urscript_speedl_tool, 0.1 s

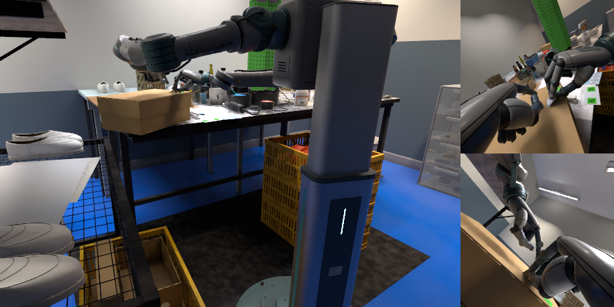R -232 134 1264, -70 64 31, -61 -77 19, 0, tips 16 42 121, 24 54 121, 6 53 122, -8 28 64, -17 31 57. L -293 131 1225, 24 95 21, -14 25 -96, 0, tips 33 -78 94, 29 -110 116, 6 -29 74, -8 -26 69, -19 -28 64. Camera 1083, 0 32 95, 100 -1 0

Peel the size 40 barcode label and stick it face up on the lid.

speedl(in_tool([0.000, 0.000, 0.000, 0.00, 0.00, 0.00]), a=5) # right
rq_move(255) # right
set_thumb([-0.001, -0.032, 0.001]) # right
set_index([0.000, 0.031, 0.000]) # right
set_middle([-0.001, 0.010, 0.000]) # right
set_ring([0.000, 0.000, 0.000]) # right
set_little([0.000, 0.000, 0.000]) # right
speedl(in_tool([0.000, 0.000, 0.000, 0.00, 0.00, 0.00]), a=5) # left
rq_move(255) # left
set_thumb([0.000, 0.000, 0.000]) # left
set_index([0.000, 0.000, 0.000]) # left
set_middle([0.000, 0.000, 0.000]) # left
set_ring([0.000, 0.000, 0.000]) # left
set_little([0.000, 0.000, 0.000]) # left
